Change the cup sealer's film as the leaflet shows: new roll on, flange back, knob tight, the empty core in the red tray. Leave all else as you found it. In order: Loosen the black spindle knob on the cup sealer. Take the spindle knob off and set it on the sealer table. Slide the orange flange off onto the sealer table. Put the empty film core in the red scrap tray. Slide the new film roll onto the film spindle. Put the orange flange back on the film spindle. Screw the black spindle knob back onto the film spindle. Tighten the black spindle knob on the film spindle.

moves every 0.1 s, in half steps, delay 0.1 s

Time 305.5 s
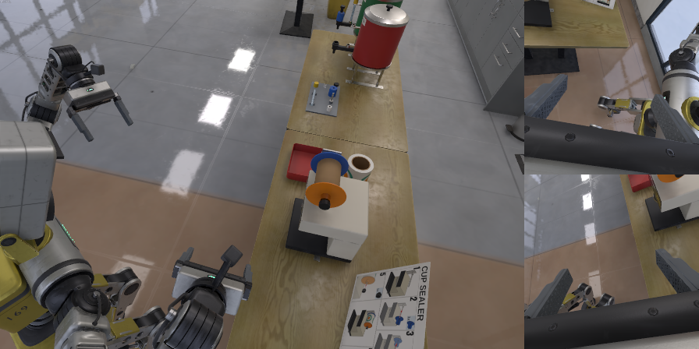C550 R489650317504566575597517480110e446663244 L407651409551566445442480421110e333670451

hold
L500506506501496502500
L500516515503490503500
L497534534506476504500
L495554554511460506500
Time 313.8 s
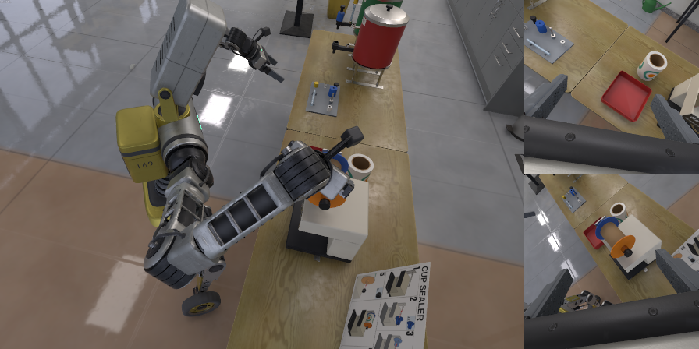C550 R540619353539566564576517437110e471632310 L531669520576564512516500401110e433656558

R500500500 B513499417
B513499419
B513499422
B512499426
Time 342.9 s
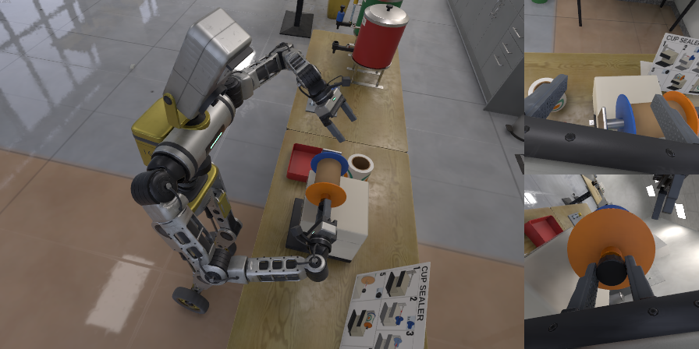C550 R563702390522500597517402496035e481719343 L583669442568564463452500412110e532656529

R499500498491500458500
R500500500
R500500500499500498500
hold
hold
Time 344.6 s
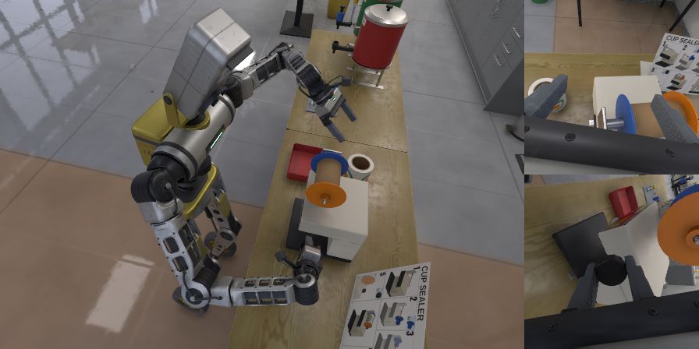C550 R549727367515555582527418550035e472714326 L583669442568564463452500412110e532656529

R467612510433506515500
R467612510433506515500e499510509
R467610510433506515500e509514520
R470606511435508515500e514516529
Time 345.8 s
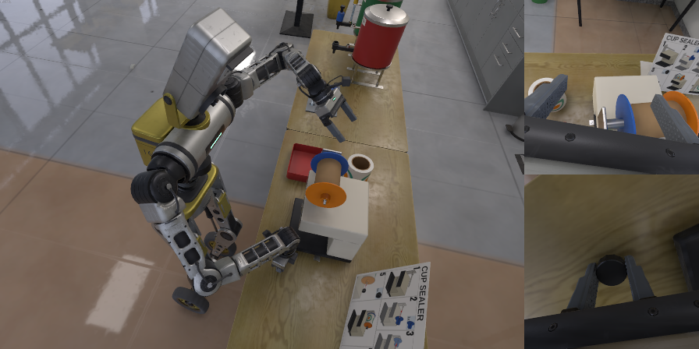C550 R536780371500600500546500589035e473719335 L583669442568564463452500412110e532656529

hold
hold
hold
R500500500500500500513
hold
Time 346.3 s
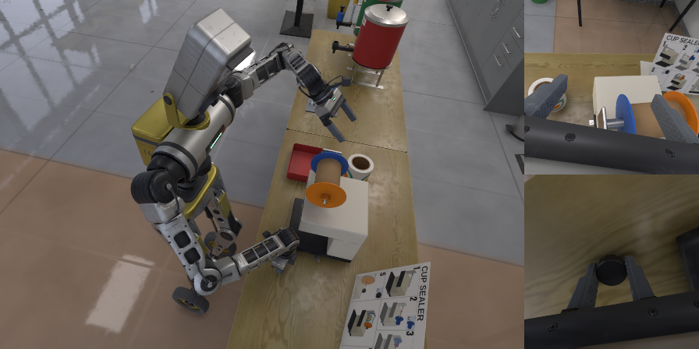C550 R536781371500600500546500589035e473720335 L583669442568564463452500412110e532656529

hold
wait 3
R500494500
R500484500
R500464500502502499500
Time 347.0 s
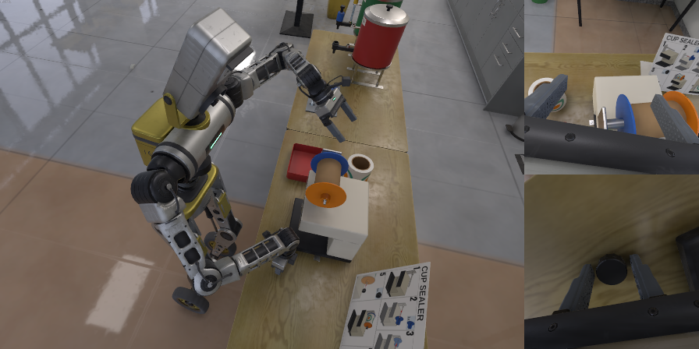C550 R536780371500600500546500589048e473720335 L583669442568564463452500412110e532656529

R499442498506504498500
R500416496514506496500e492488475
R498394494522510495500e485488469
R497380493529514492500e481484465
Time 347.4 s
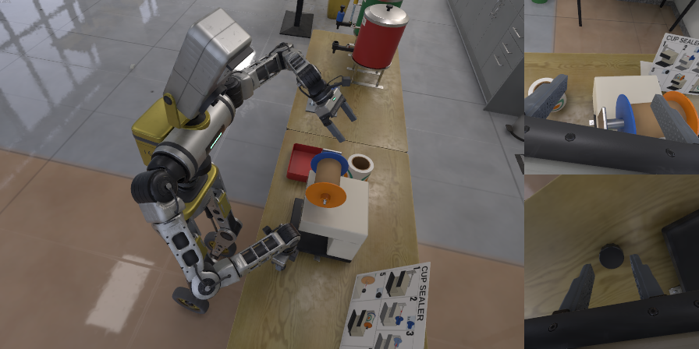C550 R536768370502600505548495587048e472718331 L583669442568564463452500412110e532656529

R497372493535518492500e478484464
R498374494541524494500
R498384496542530495500
R504402498540544503500e486482473
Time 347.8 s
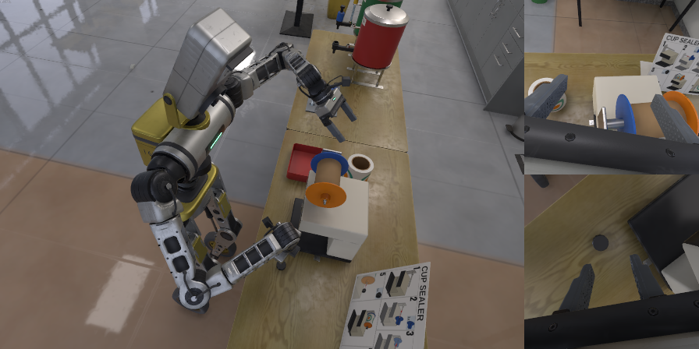C550 R535742369511595528558471576048e468714324 L583669442568564463452500412110e532656529

R512426502540560511500e489490483
R518448507541572520500e488508503
R520464511543580525500e485522517
R521472513546582531500e488528523
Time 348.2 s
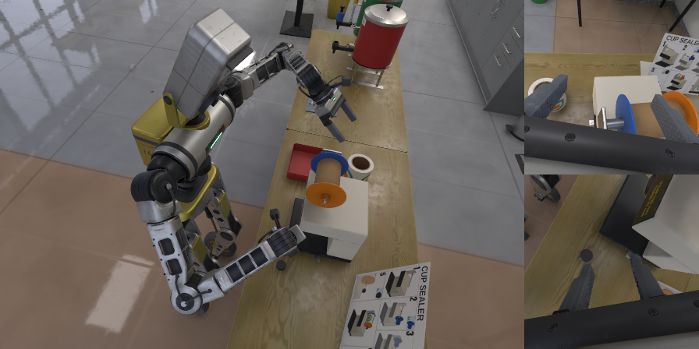C550 R537725369522585548584458535048e465713322 L583669442568564463452500412110e532656529

R520474511548582536500e490528528
R522474510551578539500e492528532
R522472510554574540500e493528535
R522474510557572543500
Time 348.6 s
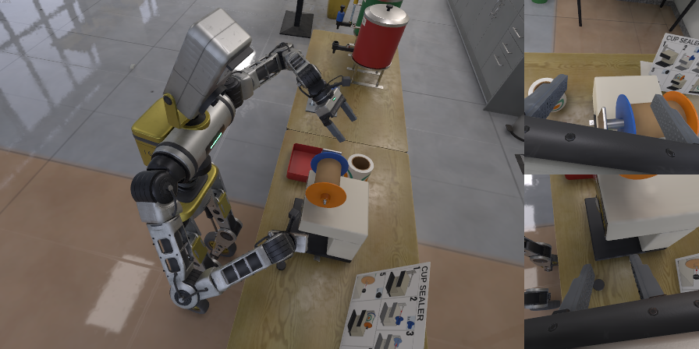C550 R542719371535573559593481469048e463719327 L583668442568564463452500412110e532656529

R522472510561568546500
R520472511561564548500
R520472511564558549500e502524547
R522472510568554552500e505522552
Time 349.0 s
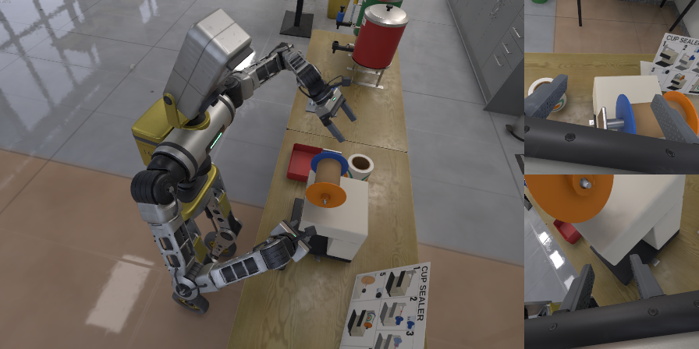C550 R546713373546557568564531430048e463724335 L583669442568564463452500412110e532656529

R521472509568550554500e507520552
R520472511568546554500
R521474515570544553500
R526476520568540547500
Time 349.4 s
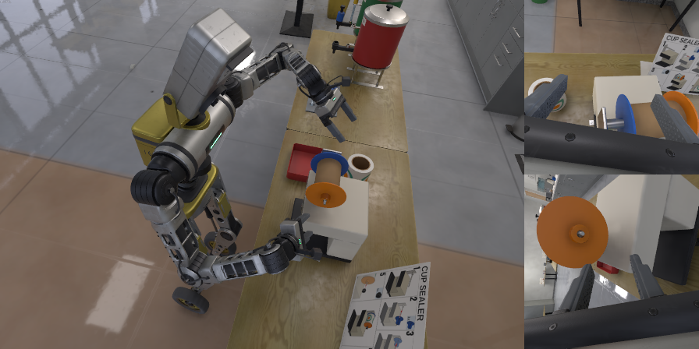C550 R550707375554540574517581444048e464728346 L583669442568564463452500412110e532656529

R529478527562538539500
R531484537554534529500e498516581
R535488546543528521500e496512578
R534494551531520513500e493506546
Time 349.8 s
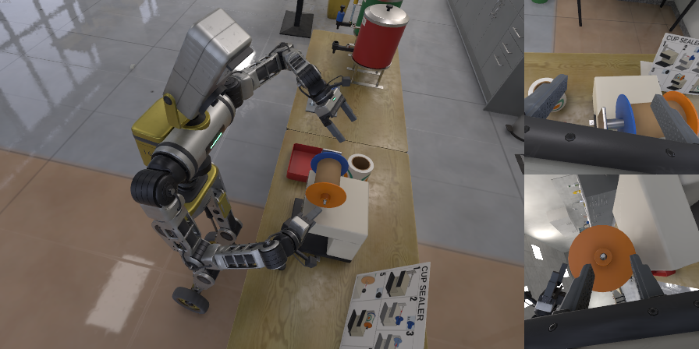C550 R557702381566522572481597488048e465732360 L583669442568564463452500412110e532656529

R533500551518512506500e498502525
R527502547507506501500e504500514
R521502539e506498500 L500500500
R514502529e504498490
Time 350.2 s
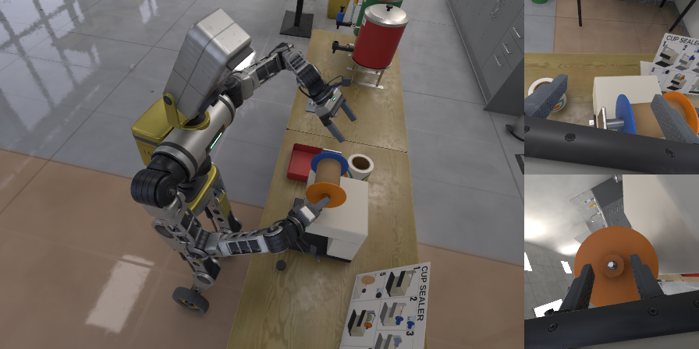C550 R564702391572515568475597506048e465732368 L583669442568564463452500412110e532656529

R509502516
R505502507
hold
hold
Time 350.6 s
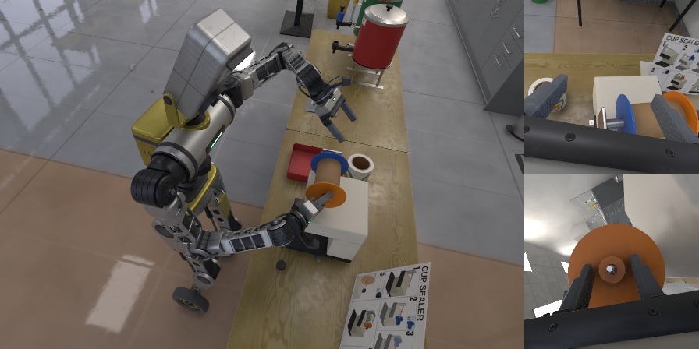C550 R566702396572515568475597506048e466732366 L583669442568564463452500412110e532656529

hold
R498500501500500500460
R498500501500500500460
R500500500500500500466
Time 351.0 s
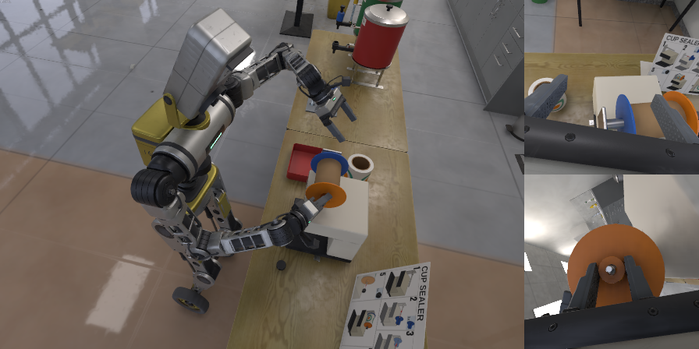C550 R566702396572515567475597506030e466732367 L583669442568564463452500412110e532656529

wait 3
R499500498
R498500494
R496500484
R494500474
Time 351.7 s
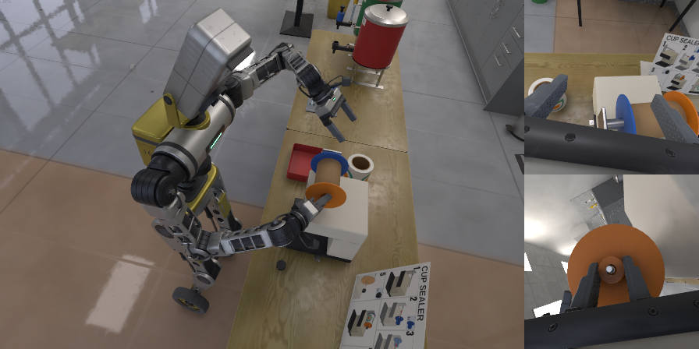C550 R566702395572515568475597506030e465732366 L583669442568564463452500412110e532656529

R493500462
R491498452
R489498444
R486500436497500497500
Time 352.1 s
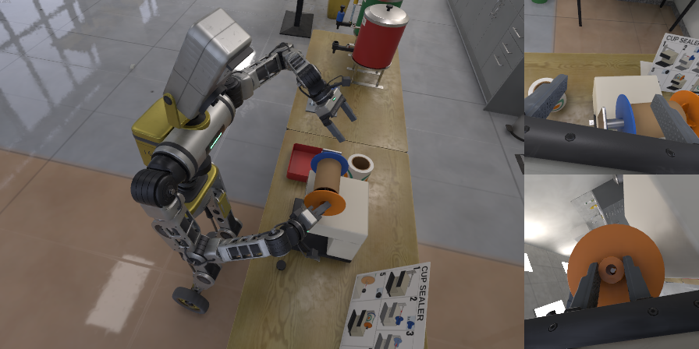C550 R564702386572515568475597505030e464732362 L583669442568564463452500412110e532656529

R485502428489498489500
R481504419475496478500e484494452
R480508417456494469500e482492447
R481516423440492465500e480488441
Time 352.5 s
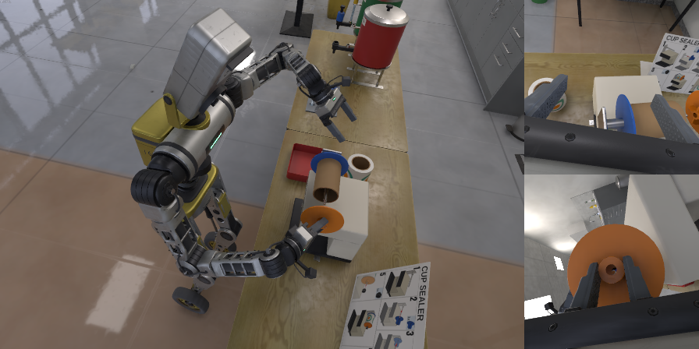C550 R560703370573516567486599492030e461731353 L583669442568564463452500412110e532656529

R482524436428492469500
R482532453421492481500
R486536467419492493500 L495502498504504498500
R486540473421492503500 L488504492511510495500
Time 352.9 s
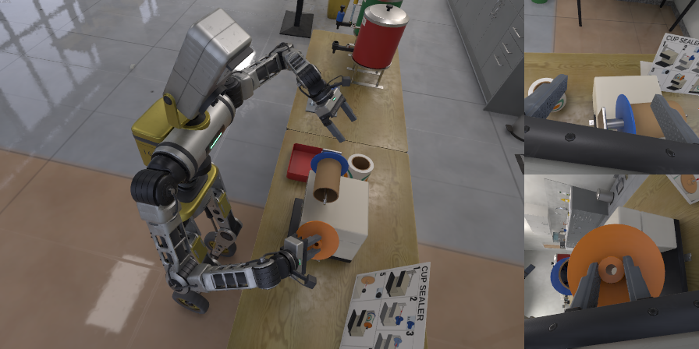C550 R556708358573538557504581441030e457728339 L583669442568564463452500412110e532656529

R485542474423488509500e507468449 L475508482524522490500
R482542473424484510500e515466454 L460514471539538484500
R485548474429480513500e513468460 L446522460549552483500
R485560474441480514500e506476469 L439530452554564490500
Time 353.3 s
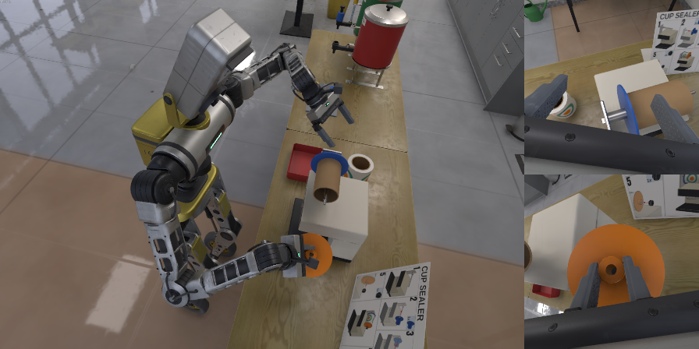C550 R552718353565569532508536407030e457721328 L576671437566566463436523427110e534655527

R489578474457482512500 L441536449552572495500
R494600474472484505500 L448542448546574502500
R496616476481484501500 L462550447538568501500
R497624477487486499500 L479560446531560496500
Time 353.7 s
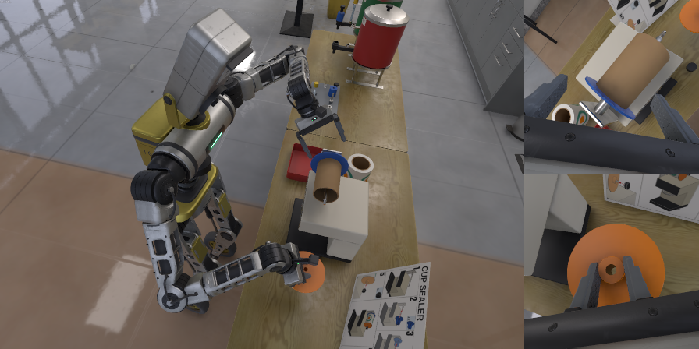C550 R550736347556581518519509402030e455718324 L564679426548578459412543480110e540653520

R496620480488488498500 L498570449523546488500
R497608484491490499500 L514574451517532484500e529518460
R499590487495492498500 L523572456511520485500
R499568492497496499500 L526562465506512489500
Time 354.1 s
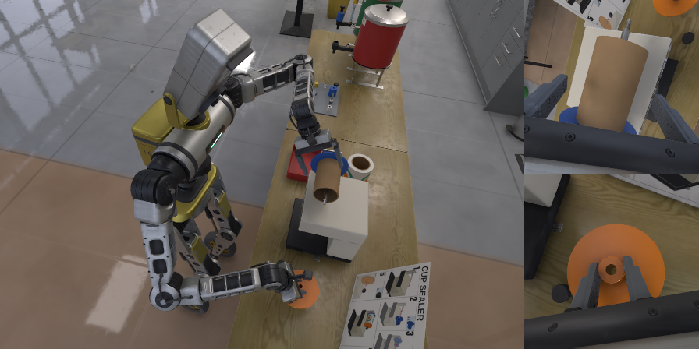C550 R550760343554582517528501404030e449721325 L564694415542581459416551515110e547656511

R498548496 L524548475
R500534500 L518536481
R500524500500500500500 L512524488499500498500
R500514500 L508514494
